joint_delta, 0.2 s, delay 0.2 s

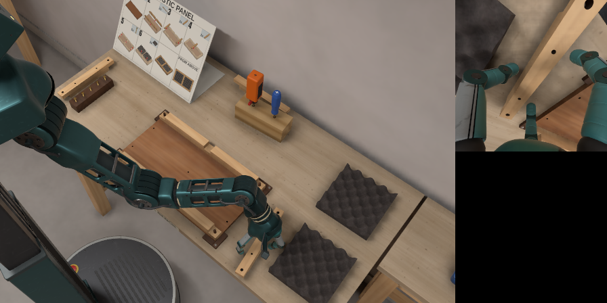R joints 41 28 76 -19 -69 -151, 449 -364 39, -1 0 -100, -37 93 0, 95, tips 0 -30 153, 60 34 152, -60 34 152. Torso joints 750. Base. Camera 46 -744 1351, 32 44 -84, 81 -59 0

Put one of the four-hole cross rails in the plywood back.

R500497472495531512501i500500500m500500500
